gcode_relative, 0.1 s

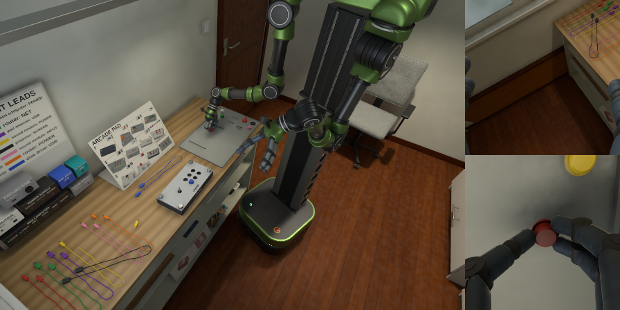R 274 -469 49, -1 0 -100, -97 -25 1, 14, tips 0 -15 145, 12 16 147, -12 17 147. L 597 165 522, 85 5 -53, -16 -93 -34, 126, tips 0 75 145, 12 -75 147, -12 -74 146. Base. Camera 1092 573 1184, -49 -50 -72, -76 65 7

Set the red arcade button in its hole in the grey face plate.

T1 G91 G1 X20.3 Y13.8 Z4.2 A0.0 B0.0 C0.0 S0.4
